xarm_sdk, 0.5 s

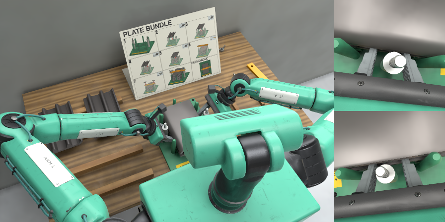R 446 -209 67, 2 65 -76, 100 -4 -1, 41. L 449 -66 51, -3 -63 -78, -100 4 1, 41. Base. Camera -77 217 1100, 50 -26 -83, -42 -91 3
right.set_servo_cartesian([446.1, -209.5, 66.6, -179.5, -40.6, 87.4])
right.set_gripper_position(319)
left.set_servo_cartesian([448.7, -66.1, 51.2, 179.2, -38.9, -91.6])
left.set_gripper_position(316)
base.move(0.0, 0.0, 0.0)

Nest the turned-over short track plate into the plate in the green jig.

right.set_servo_cartesian([445.4, -220.8, 57.3, -179.5, -41.1, 87.0])
right.set_gripper_position(317)
left.set_servo_cartesian([448.5, -54.8, 47.1, 179.7, -39.9, -92.2])
left.set_gripper_position(314)
base.move(0.1, -0.1, 0.0)
